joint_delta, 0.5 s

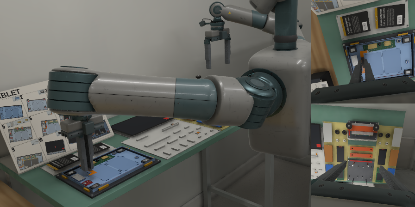R joints 120 72 -98 100 -77 108 44, 512 -510 202, 0 0 -100, -25 -97 0, 128. L joints 114 54 -120 108 -81 77 37, 573 351 33, 1 3 -100, -22 -98 -3, 11. Torso joints 606. Base. Camera -238 1055 548, 57 -77 -29, -82 -57 -8

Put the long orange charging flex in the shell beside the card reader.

L494504494500490496526489 B500500500
